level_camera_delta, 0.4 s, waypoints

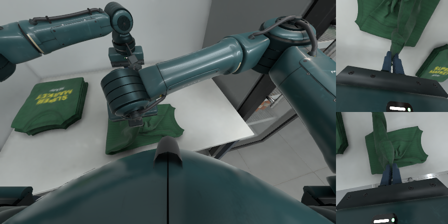R -99 324 241, -15 88 45, 97 5 24, 6. L -149 322 429, -7 100 7, -97 -5 -23, 7. Base. Head 0 52. Camera 1351, 0 79 62, 100 0 0

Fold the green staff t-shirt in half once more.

R542534511500500500501 L541534512500499500499 B500500500 E500500
